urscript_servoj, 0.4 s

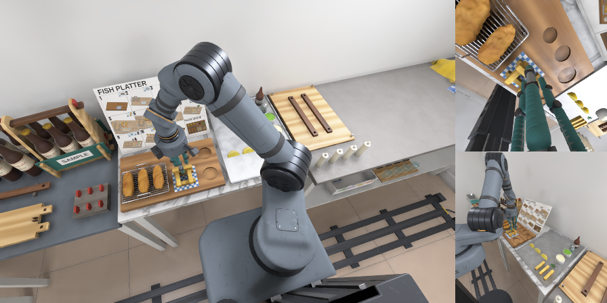R joints 21 -70 40 107 -10 38 -51, 448 220 85, 0 0 -100, 100 0 0, 35. Torso joints 862. Base. Camera 8 150 803, 53 -15 -84, -27 -96 0
servoj([0.3715, -1.2281, 0.6948, 1.8730, -0.1797, 0.6650, -0.8826])
rq_move(186)
set_torso([0.862])
set_base([0.000, 0.000, 0.0000])

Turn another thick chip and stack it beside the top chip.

servoj([0.5523, -1.2717, 0.5679, 2.0814, -0.1603, 0.5688, -0.6855])
